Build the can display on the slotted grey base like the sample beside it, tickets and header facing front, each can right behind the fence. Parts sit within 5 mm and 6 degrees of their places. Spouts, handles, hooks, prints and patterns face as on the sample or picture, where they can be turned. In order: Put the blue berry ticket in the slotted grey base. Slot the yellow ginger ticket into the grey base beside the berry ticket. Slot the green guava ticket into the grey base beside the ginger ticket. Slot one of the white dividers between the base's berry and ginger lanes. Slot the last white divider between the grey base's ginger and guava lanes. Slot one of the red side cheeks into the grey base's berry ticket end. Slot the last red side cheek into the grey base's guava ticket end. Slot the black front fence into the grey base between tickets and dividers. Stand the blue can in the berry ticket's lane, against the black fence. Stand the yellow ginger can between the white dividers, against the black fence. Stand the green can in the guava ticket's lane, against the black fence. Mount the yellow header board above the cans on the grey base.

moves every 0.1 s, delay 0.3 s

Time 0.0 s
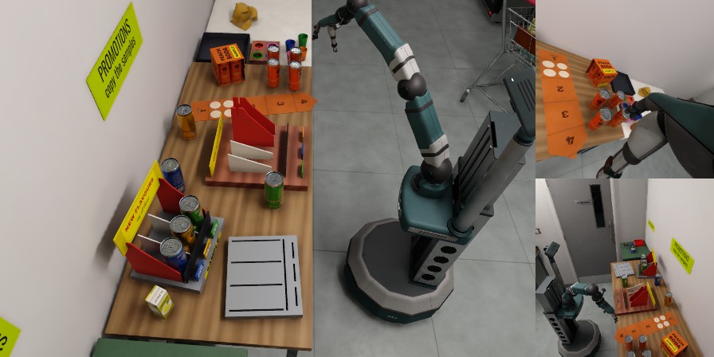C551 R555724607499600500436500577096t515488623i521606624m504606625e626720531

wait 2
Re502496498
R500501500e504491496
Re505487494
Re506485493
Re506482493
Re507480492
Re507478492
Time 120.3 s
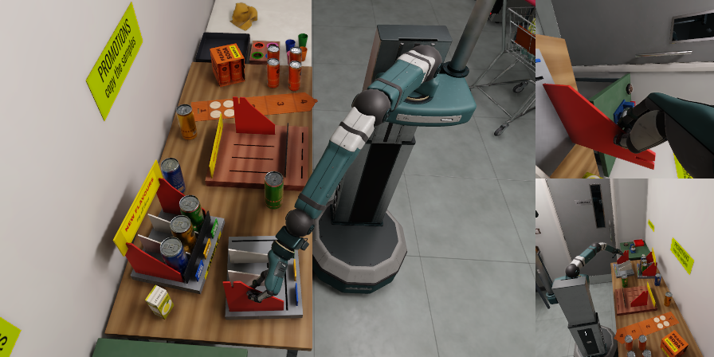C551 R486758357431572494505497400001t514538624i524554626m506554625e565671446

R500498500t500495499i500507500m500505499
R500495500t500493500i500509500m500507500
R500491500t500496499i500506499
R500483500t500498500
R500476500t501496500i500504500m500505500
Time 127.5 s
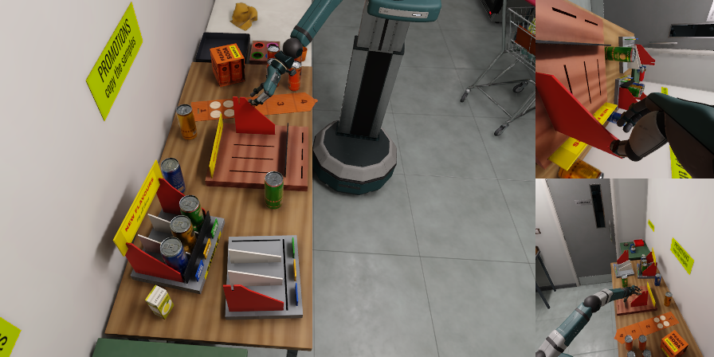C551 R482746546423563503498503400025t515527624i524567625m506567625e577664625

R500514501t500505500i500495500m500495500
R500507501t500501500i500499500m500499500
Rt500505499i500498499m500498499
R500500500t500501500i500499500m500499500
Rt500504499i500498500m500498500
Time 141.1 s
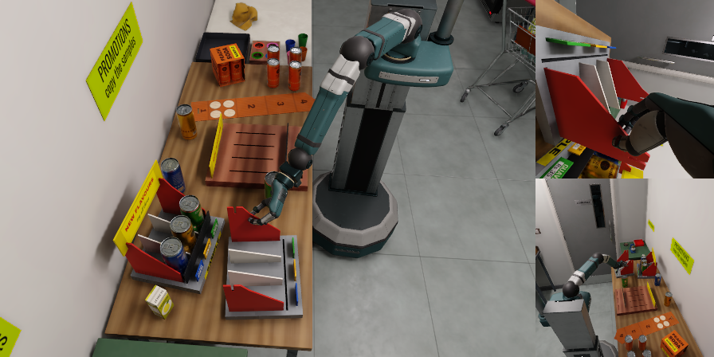C551 R485757418417555486512493401012t515533625i524560625m506560626e563666502

R500486500
R500492500
hold
hold
R501495506498502496500t500498500i500502500m500502500
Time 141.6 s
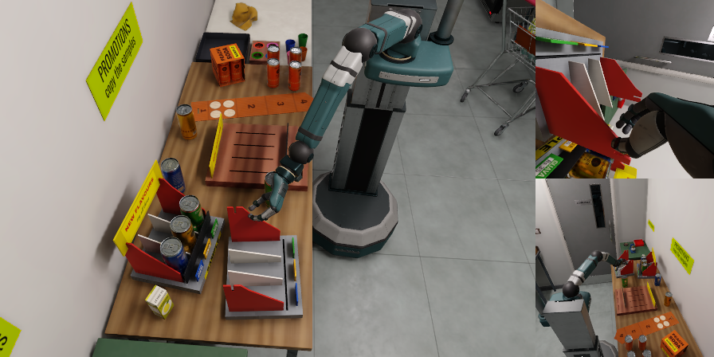C551 R485749418417554486512493401017t515531624i524563625m506563626e564659504

R503490513496505492500
R507487526494508487500
R510490539492511484500
R512494549491514481500
R513498554490516479500
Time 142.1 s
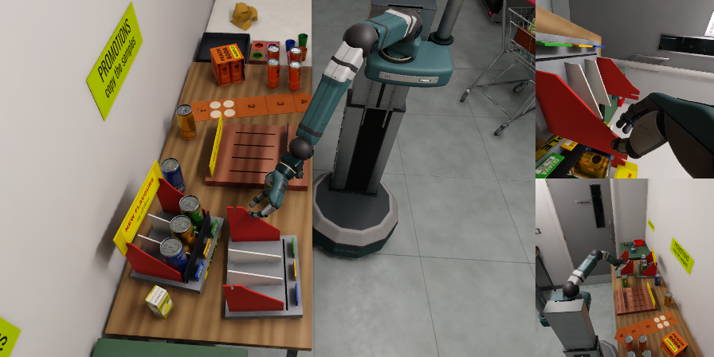C551 R486747420420558487508490401019t515530624i524564625m506565626e565656505

R514504556489518479500
R513508556489519480500
R513513556489519480500
R513516556489520480500
R512518555488521481500
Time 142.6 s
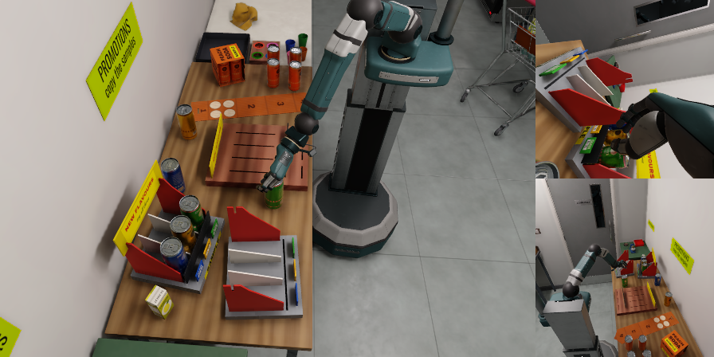C551 R494746444440580493478475406021t515529624i524565626m507565626e566639514

R512519555488522482500
R512518555488522483500
R513518554489523483500
R513517554489523484500
R512517553489524485500
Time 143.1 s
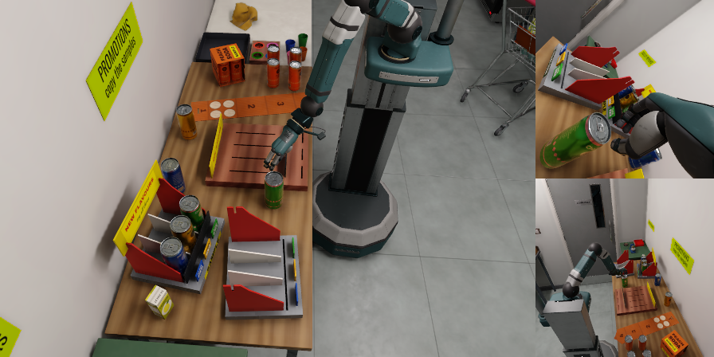C551 R502754472467594490438471427021t515529624i524565626m506565626e563632523

R512516552488524486500
R512516551488524487500
R512514547490523488500
R511513542491520490500
R508511533493517492500
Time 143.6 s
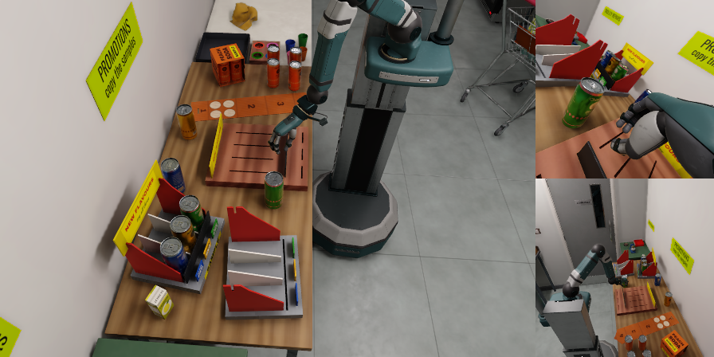C551 R511764500489597476406482470021t515529624i524565626m506565626e556632534

R505510524495513494500
R502508513497507497500
R501508505
hold
R499502501500500500500
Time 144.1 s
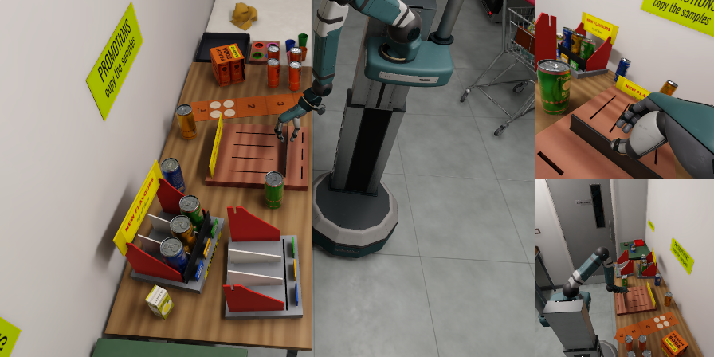C551 R516770517495594465400495502021t515529624i524565626m506565626e551635540

hold
hold
hold
R499505501
R499512502501500499500
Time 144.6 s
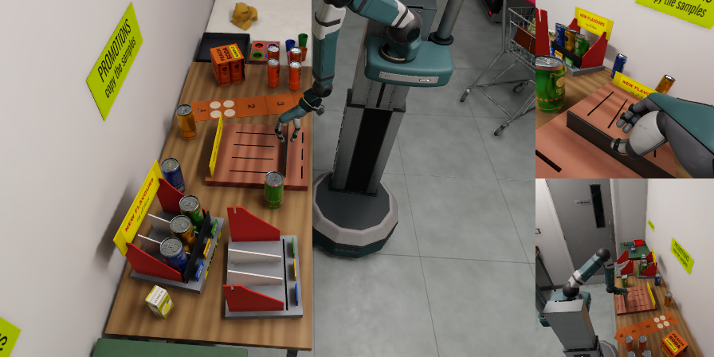C551 R516771518494593465400495503021t515529624i524565626m506565626e550637540

R499517502
R500519501t500502500i500498500m500498500
R500516500t500505499i499497499m500497499
R501512500t500503500i500496500m500496500
R500506500t500504499i500498499m500498499
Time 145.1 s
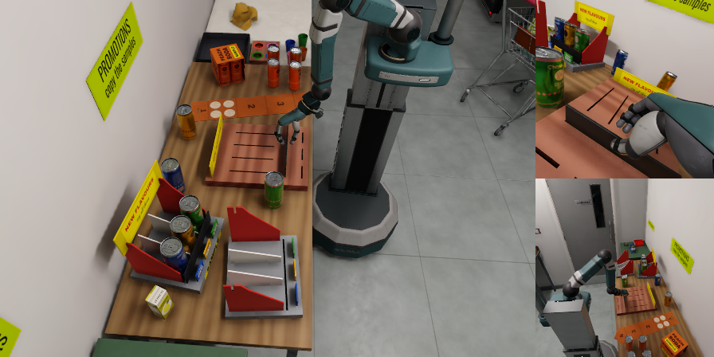C551 R515776518495594466400496503021t515529624i524565626m506565626e548640539

Rt500501500i500499500m500498500
Rt500503500i500499500
Ri500497501m500496501
Rt500503500i500496500m500495500
Rt500503500i500495500m500495500
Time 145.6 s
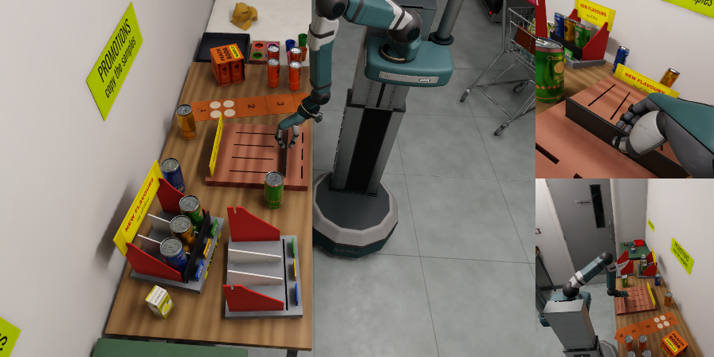C551 R515781518495594466400496503012t515534624i524561625m506561625e545646538

Rt500503501i500495500m500494500
Rt500503500i500495500m500495500
Rt500499500i500494500m500498500
Rt500504498i499498499m500498498
Rt501509497i499498498m499497498
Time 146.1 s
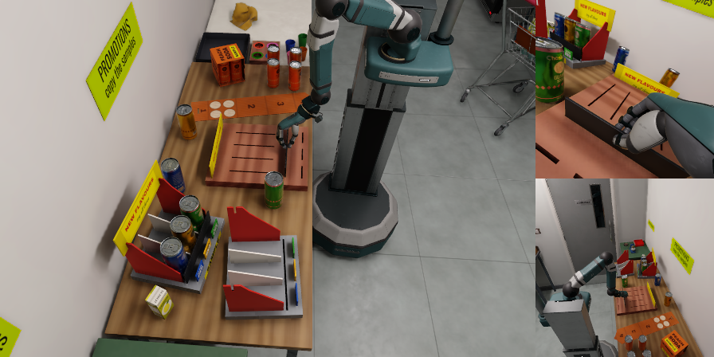C551 R515781518495594466400496503003t515537625i524555626m507554626e545646538

Rt501513496i499497498m499496498
hold
Ri499495498m500495498
Rt501510497
hold
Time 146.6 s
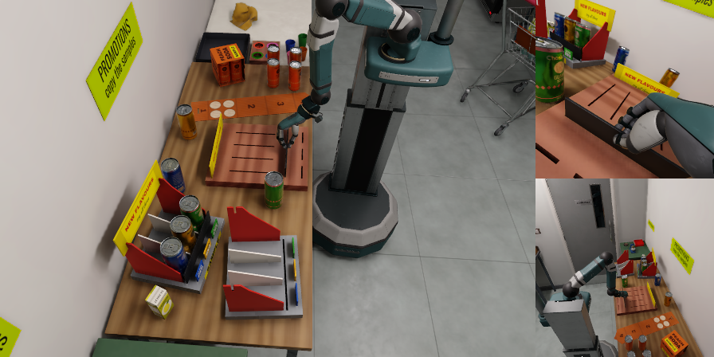C551 R515781518495594466400496503001t515539624i524555626m506554625e545646538

hold
R500496500t500508497i499496498m500496498
R500491500
R500487500t500507498i499496499
R500485500m499497498
R501484501i499497499
R502483504
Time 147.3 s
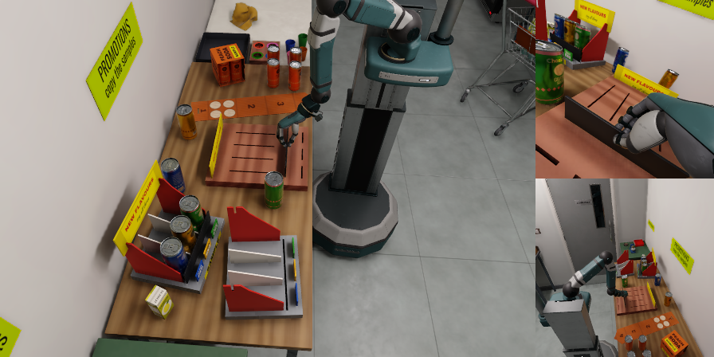C551 R515778518495594466400496503001t515538624i524554625m507553625e546644539

R506481509501501500500t501507498
R510478515501502500500
R512475520501502500500
R511473521502503500500
R507477518
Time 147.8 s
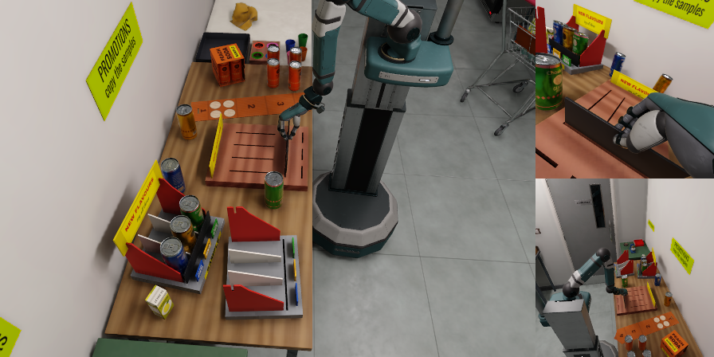C551 R517770521495594467400496504001t515538624i524555625m506554625e550635541

R504482514501502500500m500497499
R505490510
R508496507
R506499504
R502500501500500500500
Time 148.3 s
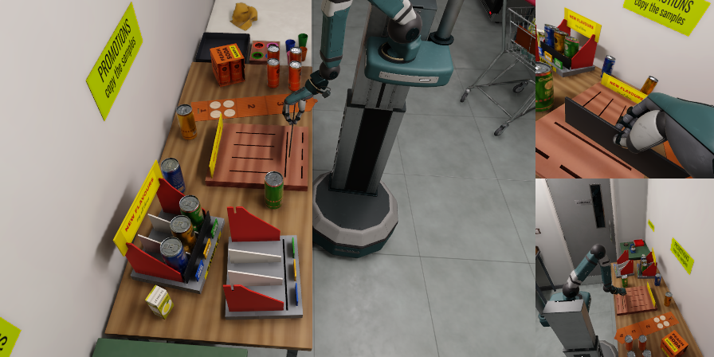C551 R521758530493595469400495508001t515538624i524555625m506554625e558623548

R500500500
hold
hold
B504500501
B511500503
B520500506
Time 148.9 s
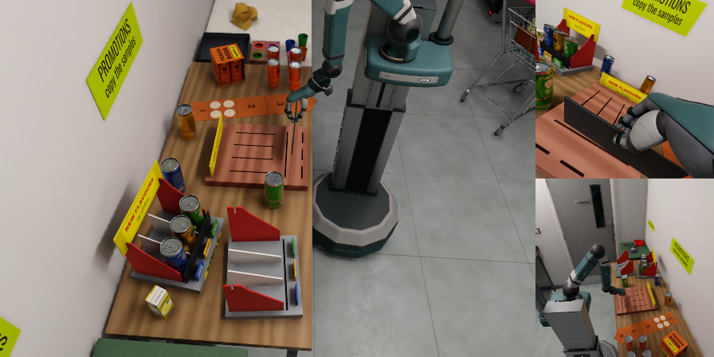C551 R523758531493595469400495508001t515538624i524555625m506554626e559622549

B528500508
B536500510
B543501513
B550501515
B556501515
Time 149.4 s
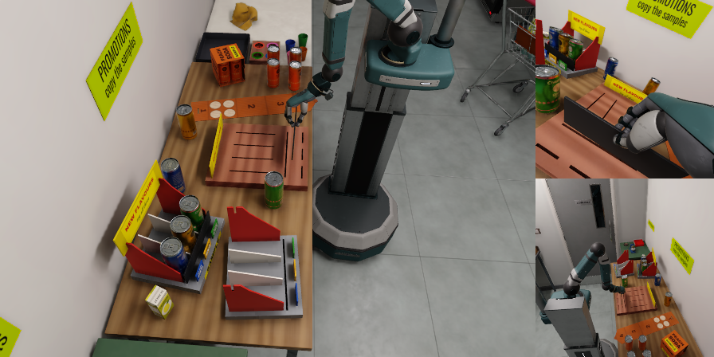C551 R523758523493595469400495507001t515538624i524555625m506554626e558622542

B561501515
B565501518
B569501519
B572501520
B574502521
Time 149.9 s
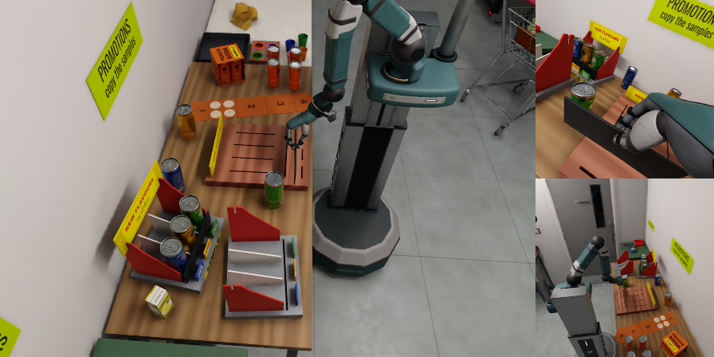C551 R522758488495595469400495501001t515538624i524555625m506554626e556622505

B575502521
B575501520
B574501518
B572501520
B569501520
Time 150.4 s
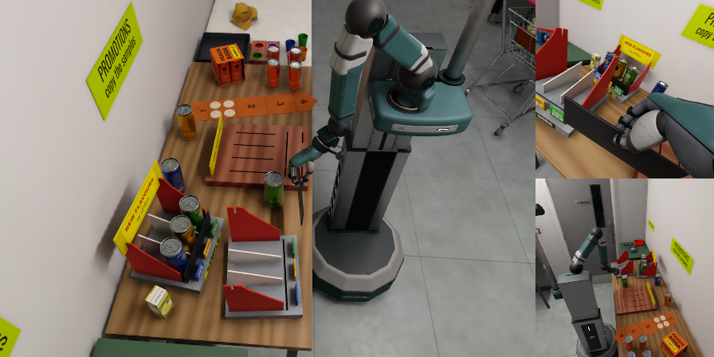C551 R524758448497595468400495494001t515538624i524555625m506554626e557622471

B565501518
B561501517
B555501516
B549501514
B542501511
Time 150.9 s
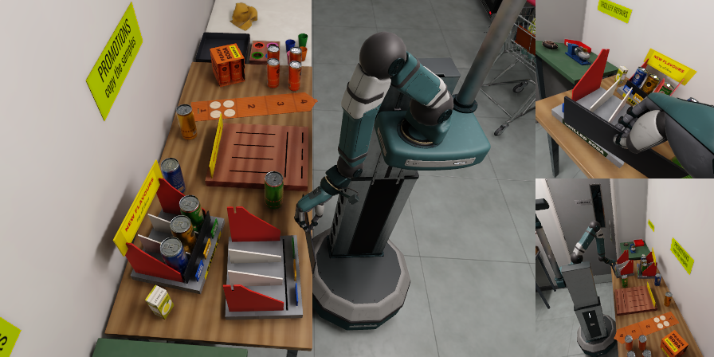C551 R529758405500595468401495488001t515538624i524555625m506554626e560622431

B535501508
B528500506
B519500504
B511500503
hold
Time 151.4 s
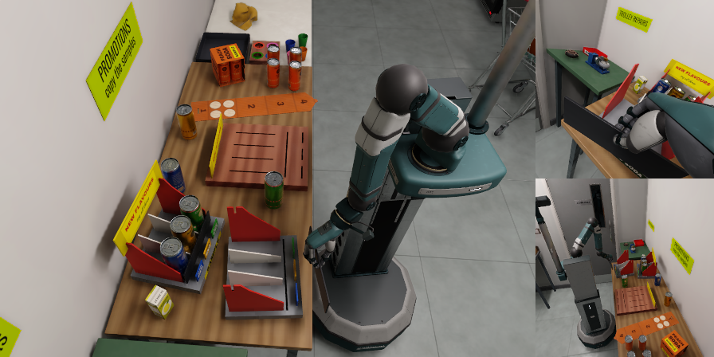C551 R534758377501595468402495483001t515538624i524555625m506554626e564622404

hold
hold
hold
hold
R494497496
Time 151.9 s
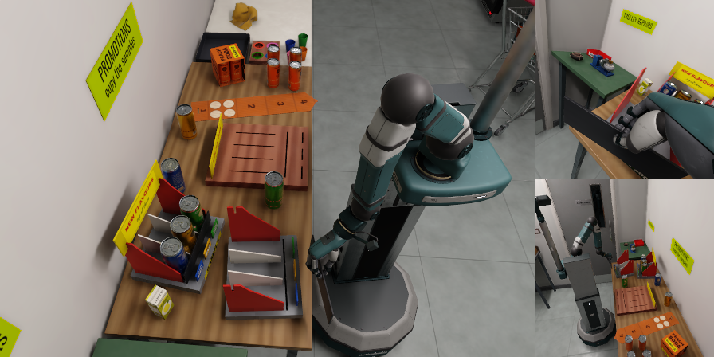C551 R535758371501595468402495482001t515538624i524555625m506554626e565622398

R488494494
R486493499501501500500
R485494509502503500500
R480497522503505500500
R474501531504507500500
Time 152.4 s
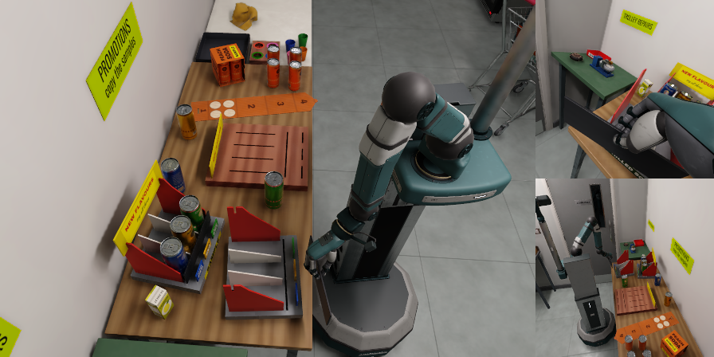C551 R533757370501595468402495482001t515538624i524555625m506554626e566621399

R468504533504507500500
R466506531504506500500
R472511523504504500500
R482517515502503500500
R492523508
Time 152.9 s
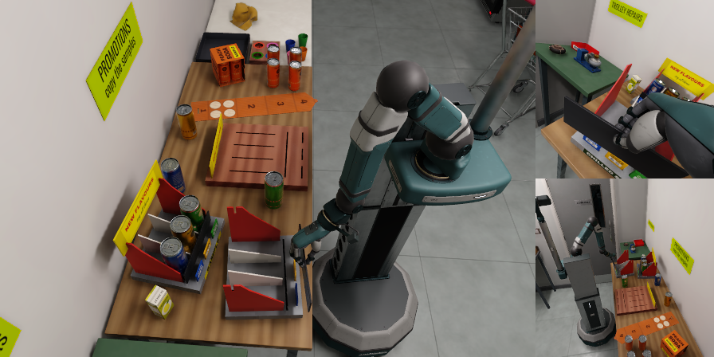C551 R520757382499597474400497492001t515538624i524555625m506554626e561621408

R497523504
R498518502
R498511501
R499505501
hold
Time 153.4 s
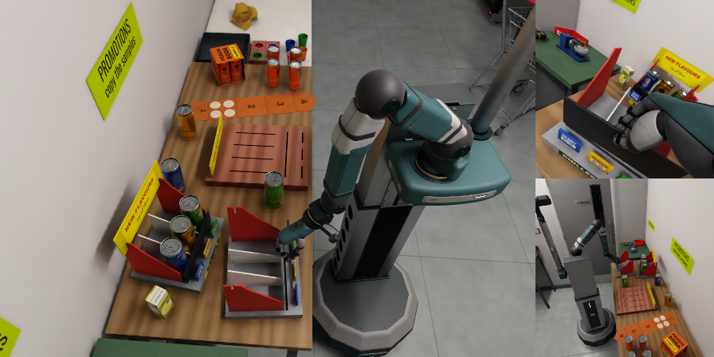C551 R513765387498597477400497495001t515538624i524555625m506554626e554629408

R500500500500500500500
hold
hold
hold
hold
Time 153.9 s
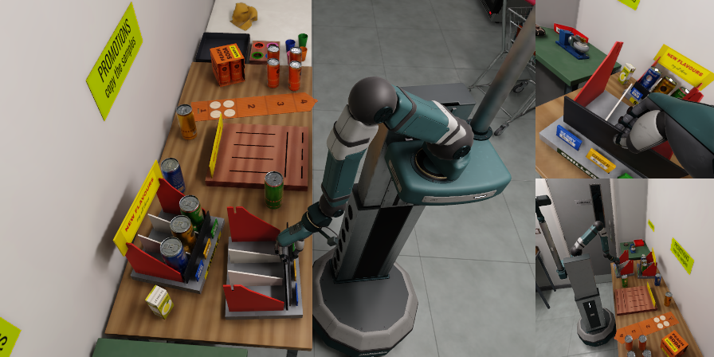C551 R512768388498597477400497495001t515538624i524555625m506554626e551631408

R497504499
R495508498
R495510499
R496508499
R498506500
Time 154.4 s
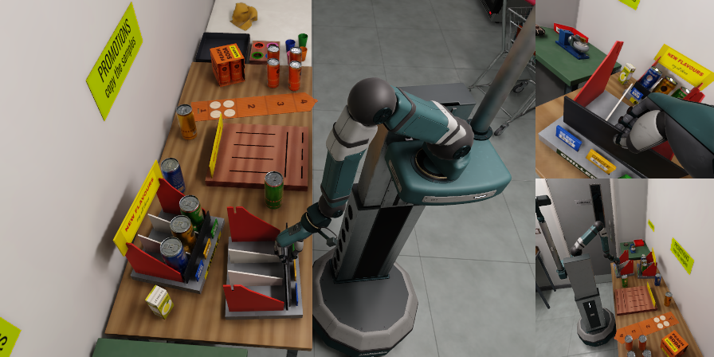C551 R512769387498597477400497495001t515538624i524555625m506554626e551632408

R499506500
R499505498
R499505496500499501500
R500505497m500496498
R500506499
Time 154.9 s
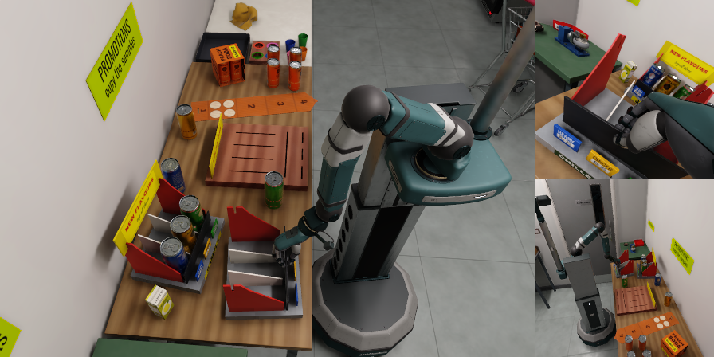C551 R510774387498597477400497495001t515538624i524555625m506554626e548637407

R500507500
R501508500
R501507501
R500506502500501500500
R500504501
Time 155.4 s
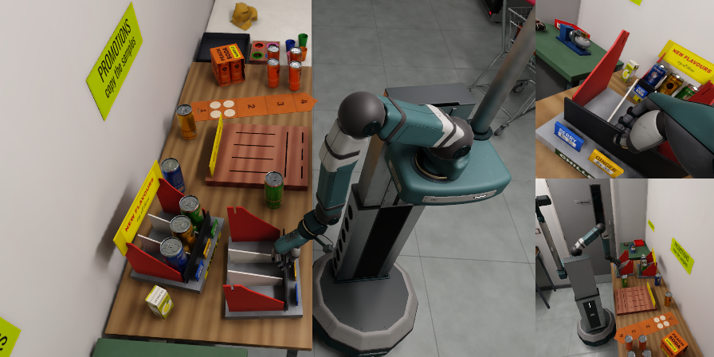C551 R510777386498597477400496494001t515538624i524555625m507554625e547639406

hold
hold
hold
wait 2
R500504502
R500507503
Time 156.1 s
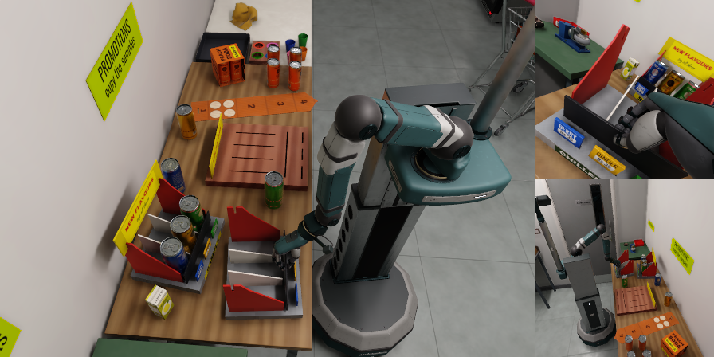C551 R510779387498597477400496495001t515538624i524554625m507554625e545642406

R500506502500501500500
Rt501505499i499498500m499497499
R500500500t500502500i500499500m500499500
Rt500499500i500501500m500501500
R500500500t500497500i500503500m500503500
Rt500495500i500506500m500505500
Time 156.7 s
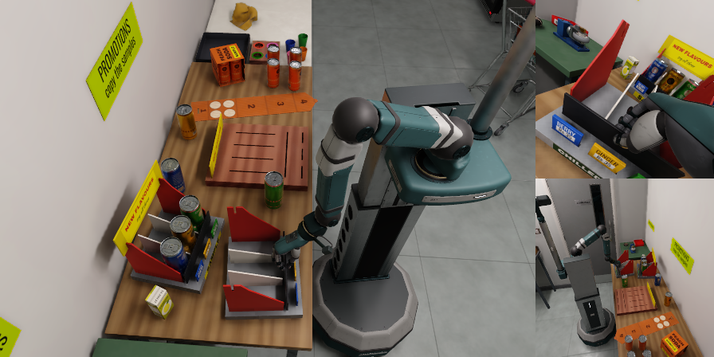C551 R510780387497597477400496496001t515538624i524554625m507554626e544643406

R500497500t500493500i500508500m500508500
R500493501t500495500i500505500
R500489501t500498500m500503500
R500488500
R500488499
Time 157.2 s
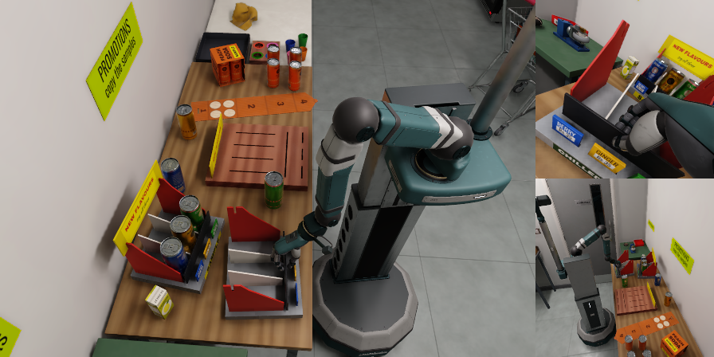C551 R510780387497597477400496496014t515532625i524561625m507561626e545642406

R500490499
R501494500
hold
hold
hold
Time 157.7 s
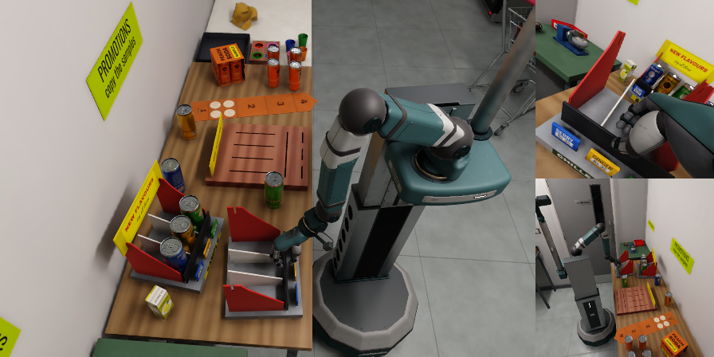C551 R510775387497597477400496496017t515531625i524562625m507563626e547637407

hold
Rt500499500i500502501m500499499
Rt500490502i499513503m499492492
Rt500475502i497528502m498481476
Rt501466500i494535498m499483462
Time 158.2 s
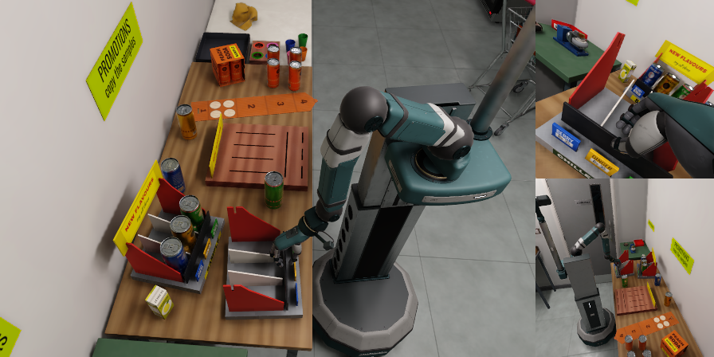C551 R510774388497597477400496496017t515531625i524562625m507563626e548637407

Rt500467496i494529495m500490463
Rt500479496i494516496m501499474
Ri497507498
hold
hold
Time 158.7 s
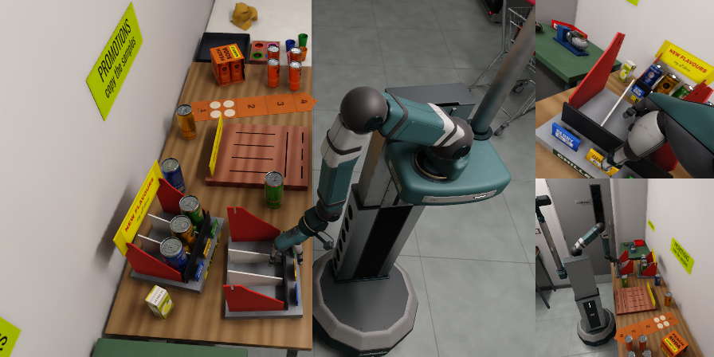C551 R510774388497597477400496496058t515498626i519599626m505543587e548637407

R494492498503496500500t500511501i499489502
R487484496506492501500
R478474493510488502500t500507501
R470467491513484502500i500499500
R462462489515481502500t500505501i501496501m500500498
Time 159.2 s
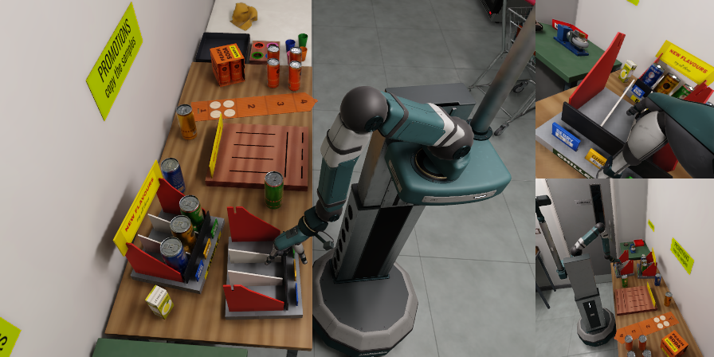C551 R510773387498598478400496494068t515491624i515603625m506543575e548636407

R459461488516479502500t500502500i500499500m500500499
R457460487517478502500t500502500i500498500
R456461487516478502500t500504500i500496500m500500497
R456462487516479502500t500498500i500503500m500500501
R458465488515479502500t500502500i500499500m501500500
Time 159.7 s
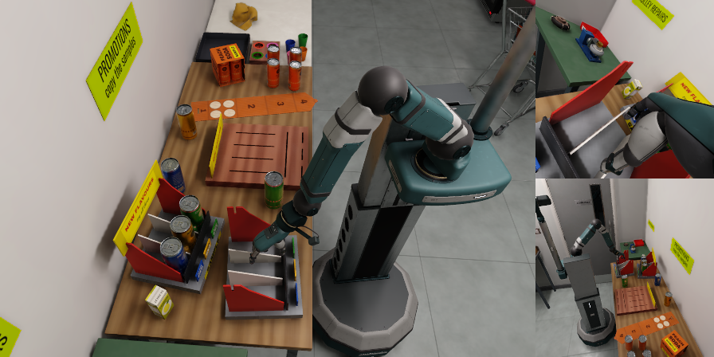C551 R491755383497600504408499461053t515501625i515593626m506543574e558624410

R463471489513481502500t500498499i500502499m500500502
R469478491511484502500
R478486493508488502500
R485492496505492501500t500499500
R493498498
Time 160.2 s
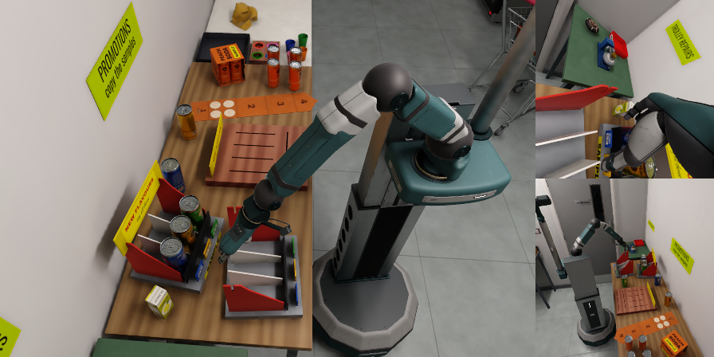C551 R471738378489596526425509434051t515502625i515592626m506543573e557624409

hold
R500500500500500501500
hold
hold
R500500500500500500500 B499500501
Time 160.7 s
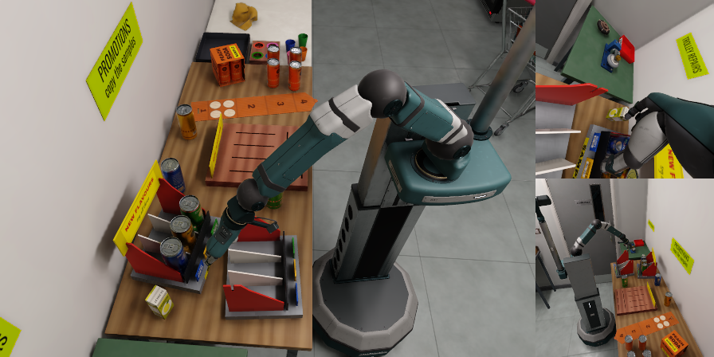C551 R464734377485594532434514426054t515500624i515594625m506543574e555627408

B492500507
B479500520
R501499501 B464499536
B452498550
R501499502 B443497558
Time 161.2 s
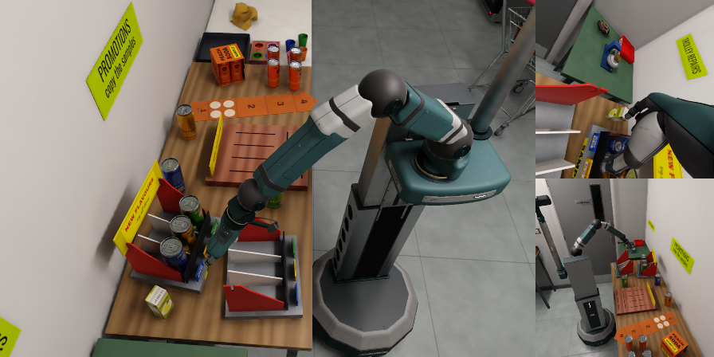C551 R464734376484593532435514426054t515500624i515594625m506543574e555627409

B438496562
R500500499 B437496562
B441497558
B449498549
B461498539
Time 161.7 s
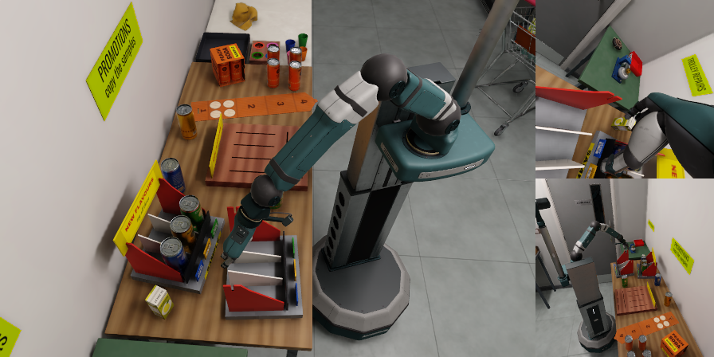C551 R475734376478593528449514415054t515500624i515594625m506543574e558627423

R500501497 B475499526
R500501498 B489499508
R500501499 B495500491
B492500477
R499500501 B486500462
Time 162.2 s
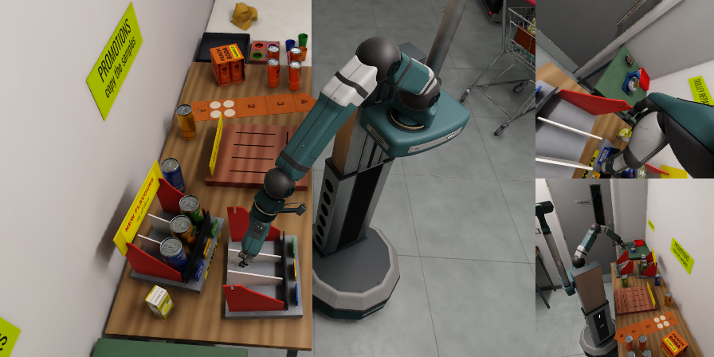C551 R484734377474594524464514408054t515500624i515594625m506543574e559627437

R498499504 B479501448
R498499503 B475501435
B471501428
R500500500 B470502424
B469502421
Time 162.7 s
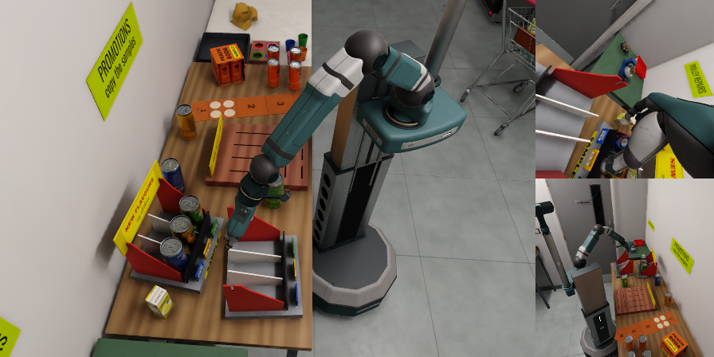C551 R471734394476593527455514412054t515500624i515594625m506543574e551627447

B470502423
B472502429
B476501438
B481501450
R501500499 B486501465
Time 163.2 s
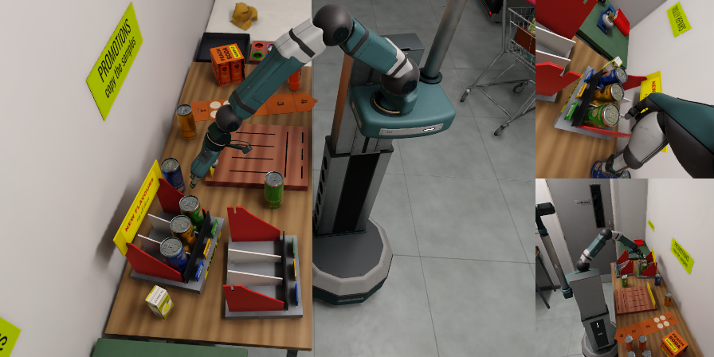C551 R444734447484593532433514427054t515500624i515594625m506543574e536627477

R501500498 B492500480
hold
R500500498
hold
hold
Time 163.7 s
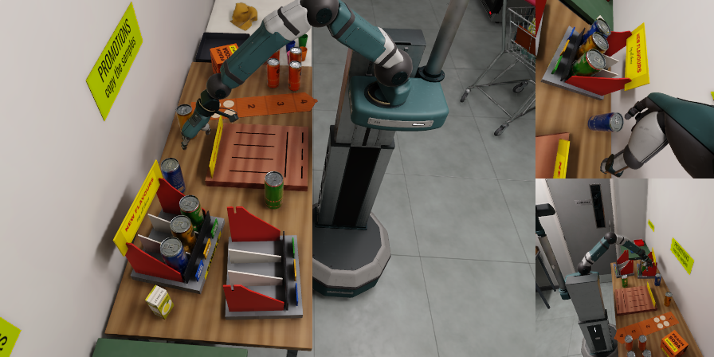C551 R436734481490593534422514439054t515500624i515594625m506543574e531627496

hold
hold
hold
R493501499
R485502498
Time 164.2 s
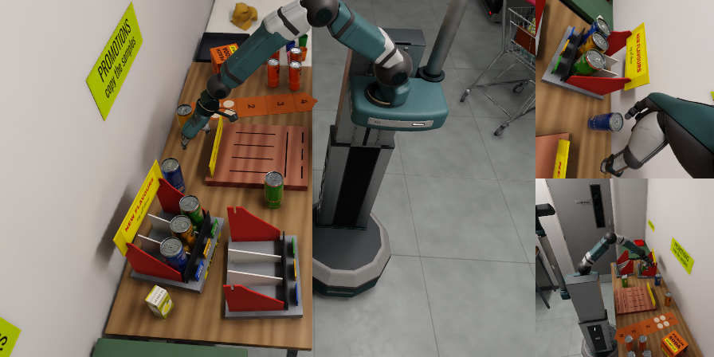C551 R436734480490593534423514438054t515500624i515594625m506543574e531627495

R476508496
R469516495
R464523494
R461526494
R465526494
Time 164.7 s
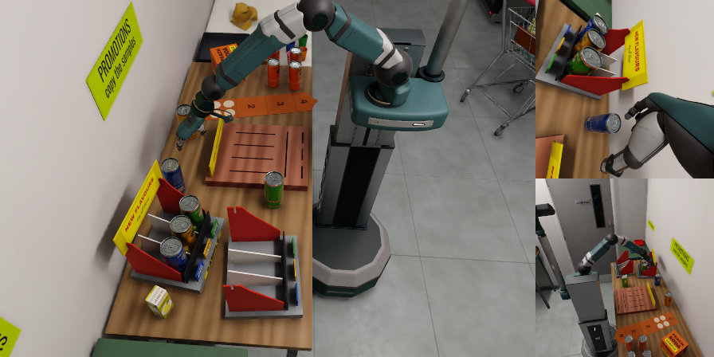C551 R430735480490593534423514438054t515500624i515594625m506543574e528631495

R471525495
R480521496
R487517497
R493512499
R498508499
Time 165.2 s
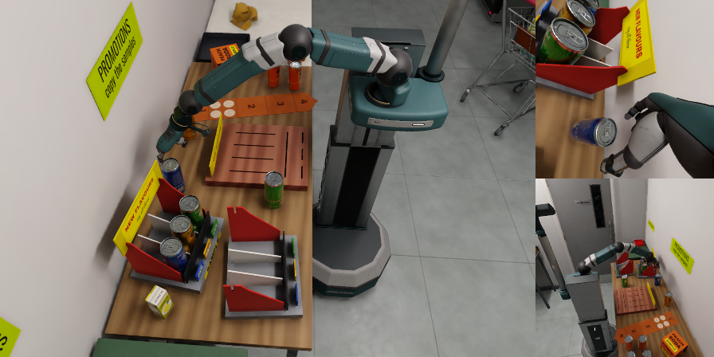C551 R413748477490593534423515439054t515500624i515594625m506543574e516654493

R500504500
hold
hold
hold
R500501500502497502500
